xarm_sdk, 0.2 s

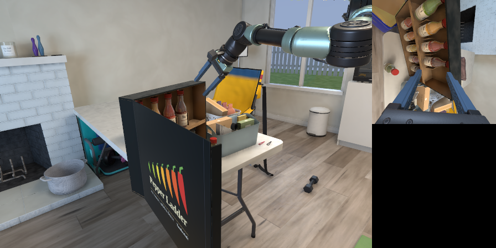R 466 280 1126, 69 14 -71, 73 -6 68, 60. Camera -167 862 1271, 74 -58 -33, -63 -78 -5
arm.set_servo_cartesian([465.6, 279.7, 1125.8, 136.2, -8.6, 93.1])
arm.set_gripper_position(638)

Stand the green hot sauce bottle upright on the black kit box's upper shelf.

arm.set_servo_cartesian([456.2, 282.5, 1093.6, 130.7, -19.7, 86.4])
